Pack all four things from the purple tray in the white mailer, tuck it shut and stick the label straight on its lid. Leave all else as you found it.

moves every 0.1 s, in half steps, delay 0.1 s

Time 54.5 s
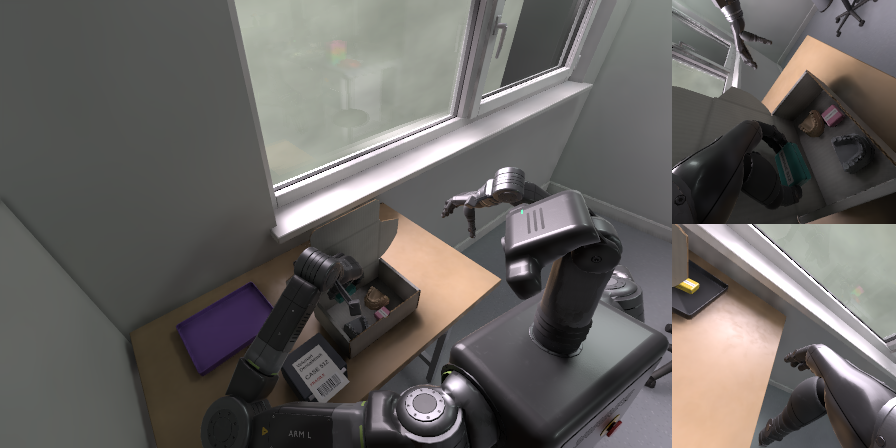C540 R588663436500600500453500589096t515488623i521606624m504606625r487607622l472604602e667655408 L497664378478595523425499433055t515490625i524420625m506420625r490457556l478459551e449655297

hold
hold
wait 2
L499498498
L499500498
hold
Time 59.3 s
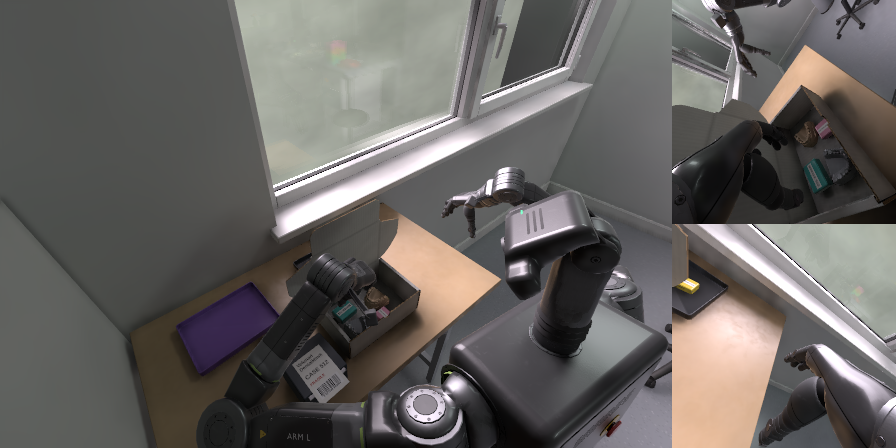C540 R588663436500600500453500589096t515488623i521606624m504606625r487607622l472604602e666656408 L503661371478595524426500433068t515494625i524412625m507412626r490459566l479461559e448653296

R503484497e506478495 L500484496e503490497
R503470497e511458491 L501470497e506478495
R503454497503500501500e514438487 L501458497503500501500e509462491
R502446495e508436490 L503448497e510456493
R501438497e505434491 L501440497e510450498
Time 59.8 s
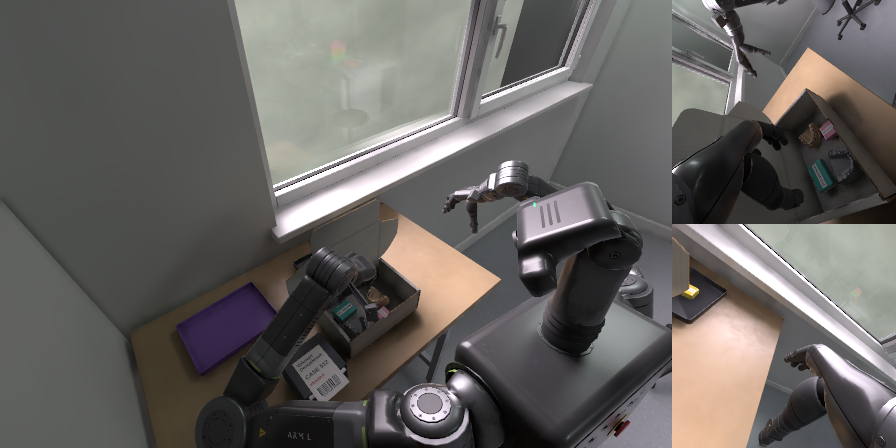C540 R588656436500600500453500588096t515488623i521606624m504606625r487607622l472604602e668649407 L503655370478594525426500433068t515494625i524412625m507412626r490459566l479461559e449649295

R499442498e502438490 L499442498e510450498
R500446500e504440489 L499446498e509452496
R499456498e506446489 L501454497e507454492
R502452499e504446489 L502452499e508454494
R501454497e504446489 L502454499e508454494
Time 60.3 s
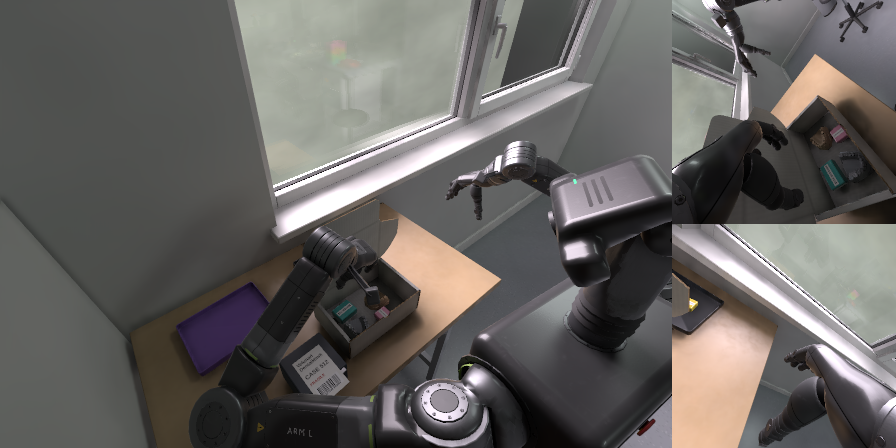C540 R588644436500600501453499588096t515488623i521606624m504606625r487607622l472604602e669634405 L503642370478594525426500433068t515494625i524412625m507412626r490459566l479461559e451637294

R502450499e503444492 L500450500e508452494
R499454498e503446492 L499454498e506454495
R499456498e501452493 L499458498e506458495
R499458498e501452493 L501458497e507458497
R500456500e501450493 L500454500500500500500e505454498
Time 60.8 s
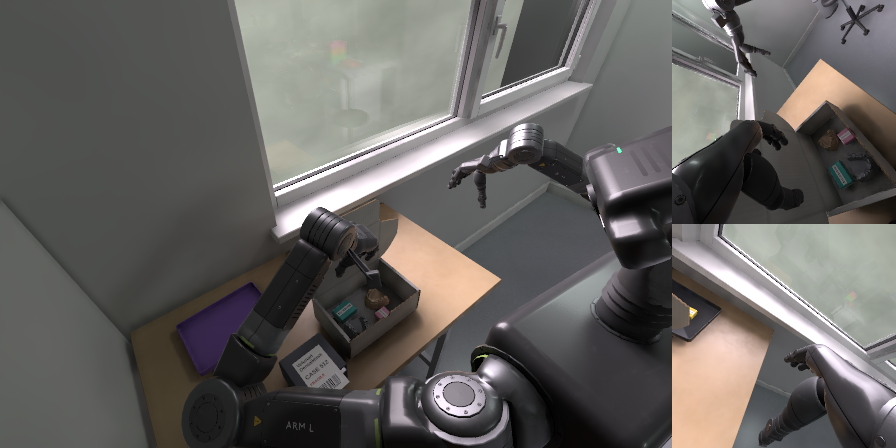C540 R588632436500600501453499588096t515488623i521606624m504606625r487607622l472604602e670620402 L503631370478594525426500433068t515494625i524412625m507412626r490459566l479461559e453624293

R500454500e502448495 L500454500e505454498
R500454500e500450496 L500456500e505456498
R499454498500500500500e502450495 L501456497e505458498
R499456498e502448495 L499454498e505456498
R500456500e505448496 L499456498e505456498
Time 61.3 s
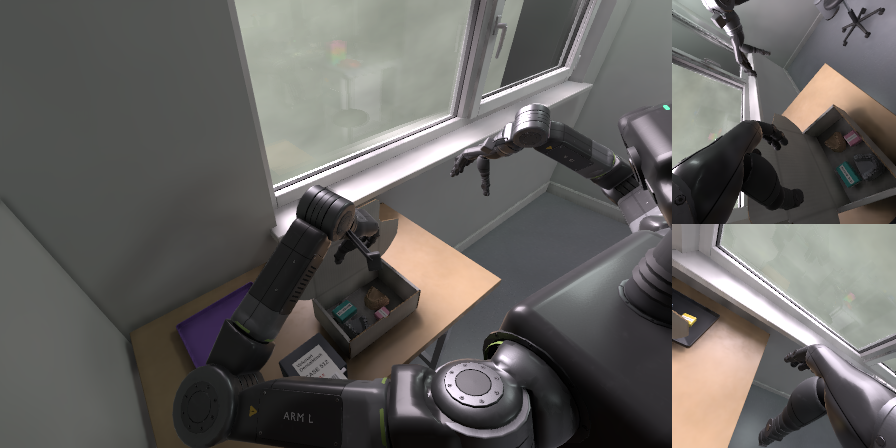C540 R588623436500600500453500588096t515488623i521606624m504606625r487607622l472604602e670610401 L503621370478594525425500433068t515494625i524412625m507412626r490459566l479461559e454616292

R502462499e505452496 L500464500e505460496
R502472499e505462496 L502474499e503470497
R501486497498500501500e503478497 Le504486498
Re504490498 L501494497
hold
